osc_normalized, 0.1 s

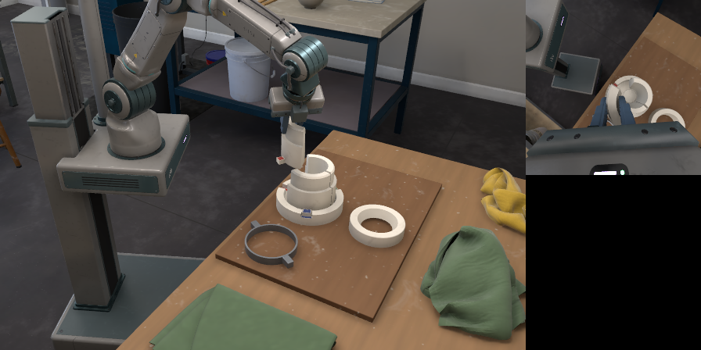R 509 -210 1056, -11 43 -90, 96 26 0, 19. Base. Camera 533 -1280 1615, -7 84 -54, 100 9 1

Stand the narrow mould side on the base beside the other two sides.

[-0.001, 0.060, 0.009, 0.000, -0.003, -0.185, 1.00, 0.000, 0.000, 0.000]
